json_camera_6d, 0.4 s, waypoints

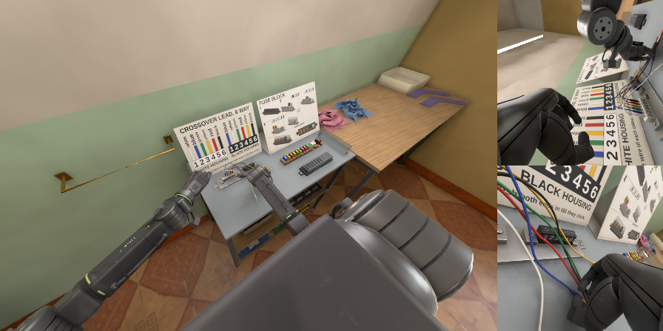R 55 77 830, 0 64 77, 35 -72 60, 2, tips 15 29 91, 15 50 92, 5 37 63, -8 34 55, -18 33 50. L -177 52 643, -17 -18 97, -67 75 2, 6, tips 15 -26 90, 15 -53 92, 5 -37 62, -8 -34 56, -18 -33 49. Base. Head -34 50. Camera 699, 0 -64 -77
{"right": {"position": [0.055, 0.077, 0.830], "rotation": [-0.936, -0.272, 0.224, 0.352, -0.722, 0.596], "gripper": 0.002, "thumb": [0.015, 0.029, 0.091], "index": [0.015, 0.050, 0.092], "middle": [0.005, 0.037, 0.063], "ring": [-0.008, 0.034, 0.055], "little": [-0.018, 0.033, 0.050]}, "left": {"position": [-0.177, 0.052, 0.643], "rotation": [0.728, 0.641, 0.242, -0.665, 0.746, 0.023], "gripper": 0.006, "thumb": [0.015, -0.026, 0.090], "index": [0.015, -0.053, 0.092], "middle": [0.005, -0.037, 0.062], "ring": [-0.008, -0.034, 0.056], "little": [-0.018, -0.033, 0.049]}, "base": [0.000, 0.000, 0.000], "head": [-0.594, 0.873]}

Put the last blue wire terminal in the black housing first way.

{"right": {"position": [0.058, 0.080, 0.844], "rotation": [-0.936, -0.272, 0.225, 0.352, -0.721, 0.597], "gripper": 0.002, "thumb": [0.015, 0.028, 0.091], "index": [0.015, 0.050, 0.092], "middle": [0.005, 0.037, 0.063], "ring": [-0.008, 0.034, 0.055], "little": [-0.018, 0.033, 0.049]}, "left": {"position": [-0.177, 0.052, 0.643], "rotation": [0.728, 0.641, 0.242, -0.665, 0.746, 0.023], "gripper": 0.007, "thumb": [0.015, -0.026, 0.091], "index": [0.015, -0.053, 0.092], "middle": [0.005, -0.037, 0.062], "ring": [-0.008, -0.034, 0.056], "little": [-0.018, -0.034, 0.049]}, "base": [0.000, 0.000, 0.000], "head": [-0.592, 0.873]}
